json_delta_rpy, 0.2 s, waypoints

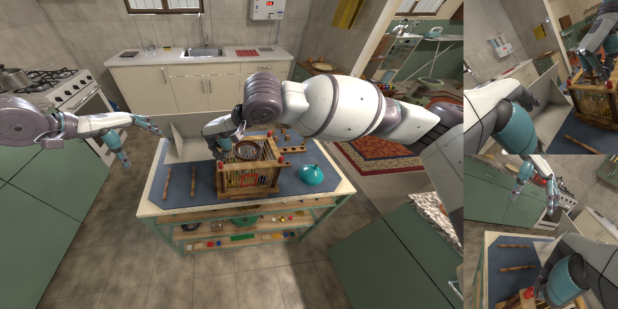R 575 -64 248, 0 0 -100, 73 68 0, 0, tips 19 47 153, 26 59 153, 9 54 86. L 647 181 278, 8 -28 -96, -72 65 -25, 119, tips 21 14 152, 30 -129 154, 5 -130 155. Base. Head -14 46. Camera 211 -19 627, 68 -16 -72, -24 -97 0

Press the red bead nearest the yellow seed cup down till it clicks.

{"right": {"position": {"x": 27.0, "y": -3.4, "z": 17.0}, "rotation": {"roll": 0.1, "pitch": -0.2, "yaw": 0.0}, "thumb": {"thumb_x": 3.0, "thumb_y": 4.0, "thumb_z": -1.0}, "index": {"index_x": 0.0, "index_y": 1.0, "index_z": 0.0}, "middle": {"middle_x": 0.0, "middle_y": 0.0, "middle_z": 0.6}}, "left": {"position": {"x": -0.8, "y": 0.2, "z": 0.6}, "thumb": {"thumb_x": 0.0, "thumb_y": -0.7, "thumb_z": 0.6}, "index": {"index_x": -0.1, "index_y": 0.7, "index_z": 0.0}, "middle": {"middle_x": -0.1, "middle_y": 0.3, "middle_z": -0.1}}, "base": {"forward": 0.0, "left": -0.1, "turn_left": 0.0}}
